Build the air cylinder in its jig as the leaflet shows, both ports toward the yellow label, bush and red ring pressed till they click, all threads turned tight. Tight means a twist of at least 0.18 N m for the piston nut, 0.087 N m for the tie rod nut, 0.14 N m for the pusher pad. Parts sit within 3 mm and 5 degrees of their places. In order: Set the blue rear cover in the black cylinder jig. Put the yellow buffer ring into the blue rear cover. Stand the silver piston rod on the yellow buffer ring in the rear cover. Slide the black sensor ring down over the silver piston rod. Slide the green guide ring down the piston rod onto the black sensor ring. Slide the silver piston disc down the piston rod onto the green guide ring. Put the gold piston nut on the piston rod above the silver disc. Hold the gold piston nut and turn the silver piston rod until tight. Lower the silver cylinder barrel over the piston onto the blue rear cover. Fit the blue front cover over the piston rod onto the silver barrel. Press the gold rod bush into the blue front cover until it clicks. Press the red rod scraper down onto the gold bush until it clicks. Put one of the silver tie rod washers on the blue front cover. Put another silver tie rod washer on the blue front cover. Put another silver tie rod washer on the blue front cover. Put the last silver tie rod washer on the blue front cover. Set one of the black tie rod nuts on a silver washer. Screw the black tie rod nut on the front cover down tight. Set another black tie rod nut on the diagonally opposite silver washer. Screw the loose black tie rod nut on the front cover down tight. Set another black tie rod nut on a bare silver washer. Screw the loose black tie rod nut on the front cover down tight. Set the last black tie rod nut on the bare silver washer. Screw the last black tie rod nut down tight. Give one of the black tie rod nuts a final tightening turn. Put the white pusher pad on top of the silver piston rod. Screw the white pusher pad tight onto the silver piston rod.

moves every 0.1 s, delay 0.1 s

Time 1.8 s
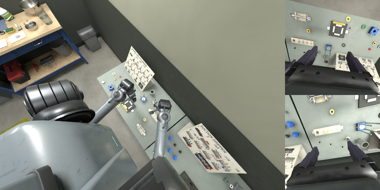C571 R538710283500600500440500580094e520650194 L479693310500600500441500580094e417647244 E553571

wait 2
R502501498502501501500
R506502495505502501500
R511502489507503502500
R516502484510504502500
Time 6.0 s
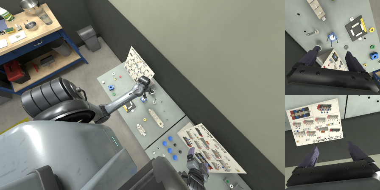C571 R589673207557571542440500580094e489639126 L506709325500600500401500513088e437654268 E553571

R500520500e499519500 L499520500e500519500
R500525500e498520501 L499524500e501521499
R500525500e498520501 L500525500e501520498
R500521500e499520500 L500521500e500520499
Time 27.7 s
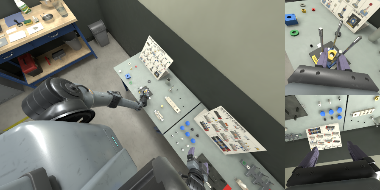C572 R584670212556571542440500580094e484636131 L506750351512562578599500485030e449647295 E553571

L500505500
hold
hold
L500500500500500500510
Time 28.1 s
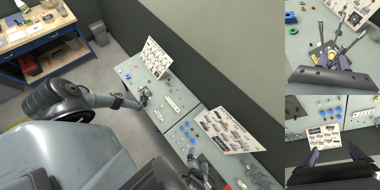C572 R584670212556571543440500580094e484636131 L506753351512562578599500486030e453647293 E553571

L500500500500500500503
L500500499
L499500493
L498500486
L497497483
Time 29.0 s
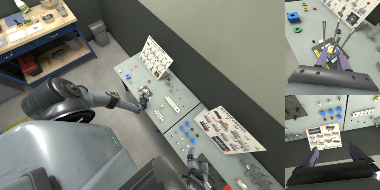C572 R584670212556571543440500580094e485636131 L505746344512562578599500485033e445648294 E553571

L499465501
L500466501
L500466500
L501468501500500500500
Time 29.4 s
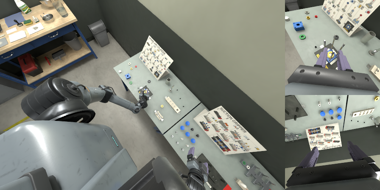C572 R584670212556571543440500580094e485636131 L504731344512562578599500485033e434645304 E553571

L501473501498499501507
L502484502492497502500
L505494502486496502500
L505498501484495501500
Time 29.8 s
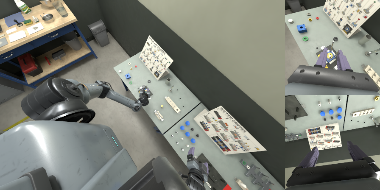C572 R584670212556571543440500580094e485636131 L505722344508569572599500488033e430642310 E553571

L505498500484495501500
L505498500483495501500
L504497501484496501500
L502498501488497500500
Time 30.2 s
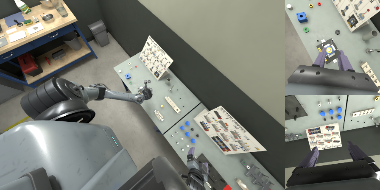C572 R584670212556571543440500580094e485636131 L507721344502585553600500496040e424643306 E553571

L502499500492497500500
L501500500
L500500500499500500500
hold
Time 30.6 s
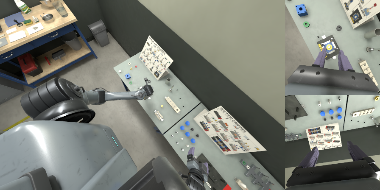C572 R584670212556571543440500580094e485636131 L508720344501590544600500499040e425646299 E553571

hold
hold
hold
B503498500
B511495500
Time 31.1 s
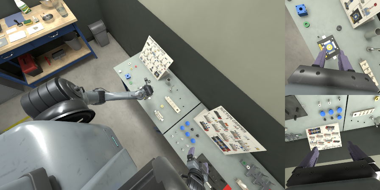C572 R584670212556571543440500580094e485636131 L508720344501590544600500498040e424646299 E553571

B522490500
L503499501 B532485500
B541480500
B549477500
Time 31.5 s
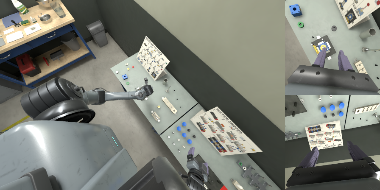C571 R588671204557571541442500581094e485637125 L515721338502590544600500496040e428647294 E553571

B554474499
B556473499
B557473500
B555475500
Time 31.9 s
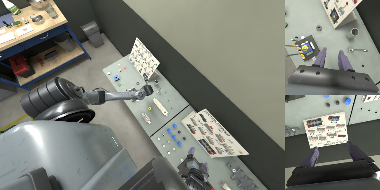C571 R590669208557571542440500580094e487634126 L514719341501590544600500498040e427644294 E553571

B550477500
B543479499
B535483499
B525488500
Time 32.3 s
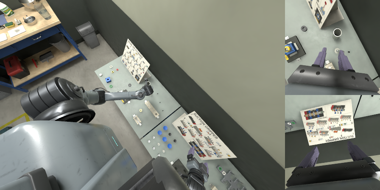C571 R588669209556571543440500580094e486634128 L512718342501590544600500499040e426644296 E553571

B515493500
hold
hold
hold
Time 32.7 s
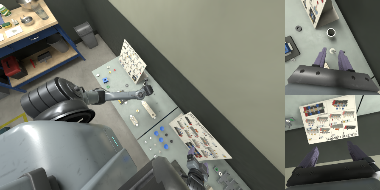C571 R586669207557571542440500580094e486635127 L511719341501590544600500498040e427645295 E553571

hold
hold
hold
L501501500497499500500
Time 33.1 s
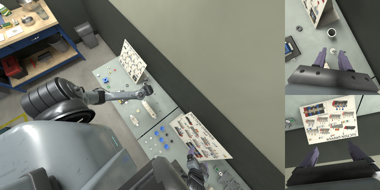C571 R589670208556571543440500580094e489635128 L513720341501590544600500498040e429646295 E553571

L502502500494498500500
L504504500490497500500
L505506501487496500500
L505506501485496499500
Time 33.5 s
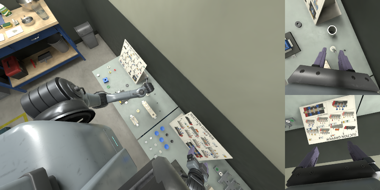C571 R589670208556571542440500580094e489635128 L514721341499594534600500502040e432648290 E553571

L505506500484495499500
L505506500484495499500
L505505500485496499500
L503504500489497499500
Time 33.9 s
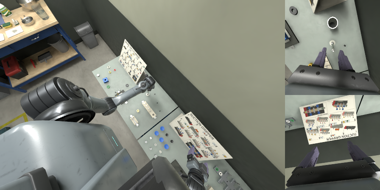C571 R586669207557571542440500580094e486635127 L514723341499600510600500509040e444649281 E553571

L503503499493498499500
L502501499496499500500
hold
hold
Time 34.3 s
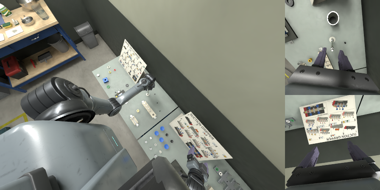C571 R586669207557571542440500580094e486635127 L515724341500600500599500511040e451648280 E553571

hold
hold
L500507500
L499516500
L500525500
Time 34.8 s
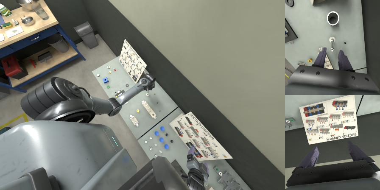C571 R586669207557571542440500580094e486635127 L515725341500600500599500511040e452648280 E553571

L500532501
L500534500
L500531500
L500523500
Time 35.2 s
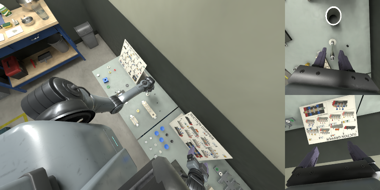C571 R586669207557571542440500580094e486635127 L515738341500600500599500511040e455647284 E553571

L500515500
L500507500
hold
hold
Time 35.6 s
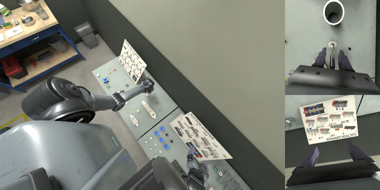C571 R586669207557571542440500580094e486635127 L515746341500600500599500511040e458646287 E553571

L500500499500500500460
hold
hold
hold
hold
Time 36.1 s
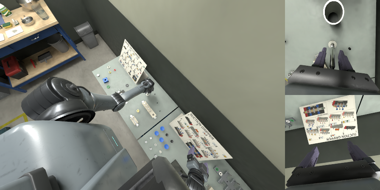C571 R586669207557571542440500580094e486635127 L515746341500600500599500511036e458646287 E553571

hold
hold
hold
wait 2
L499493499e498502493
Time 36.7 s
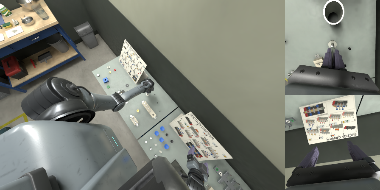C571 R586669207557571542440500580094e486635127 L515746341500600500599500511011e458646287 E553571

L496484497500499500500
L489475491500498500500
L480469485500497500500
L474466479500496500500
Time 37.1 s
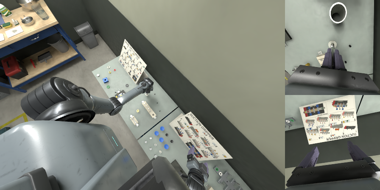C571 R586669207557571542440500580094e486635127 L512737338500600500599500513011e453648281 E553571

L472466476500495500500
L471466474499494500500
L469467474499494500500
L468468474500494500500
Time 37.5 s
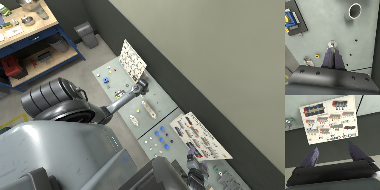C571 R586669207557571542440500580094e486635127 L499722327501600500598499521011e438650266 E553571

L468469473500495501500
L468470473500495501500
L468471473500494500500
L467474472499494500500e469486471
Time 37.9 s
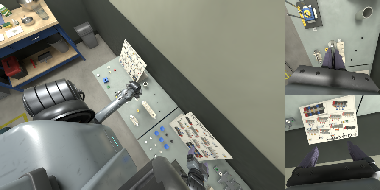C571 R586669207557571542440500580094e486635127 L485708315500600501596500529011e423647253 E553571

L469478473499495500500e471484474
L476486479500496500500e478486479
L484495487500497501500
L492500494
